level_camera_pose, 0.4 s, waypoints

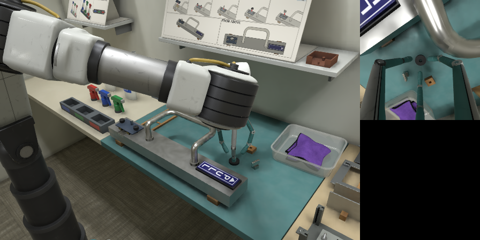R 143 631 784, 0 100 0, 23 0 97, 49, tips 0 -31 199, 27 15 199, -26 15 199. Base. Camera 672, -4 52 85, 100 8 0
R536658446500600500523500597049t500500500i500500500m500500500 B500500500

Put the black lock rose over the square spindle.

R535665446t500501500
